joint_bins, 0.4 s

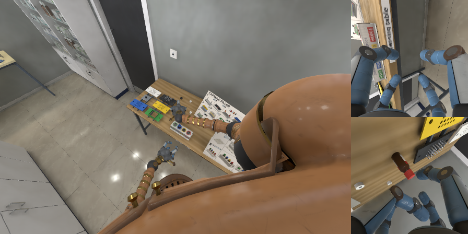R joints 67 40 -114 83 -22 -55 91, 751 -362 906, 75 -32 -58, 53 -23 82, 0, tips 0 34 122, 34 0 179, 0 45 179, -35 0 179. L joints -36 -13 -2 78 56 -22 -22, 429 -150 781, 40 -71 -57, -82 1 -58, 69, tips 0 44 179, 45 0 178, 0 -45 179, -44 0 179. Torso joints 621. Base. Head -25 57. Camera 98 -32 1852, 49 -23 -84, -42 -91 0

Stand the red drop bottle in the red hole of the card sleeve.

107 128 143 98 127 144 137 0 128 128 128 128 128 128 128 128 128 128 128 128 128 128 128 127 129 129 127 91 128 128 128 128 128 128 128 128 128 128 128 128 129 128 128 128 128 128
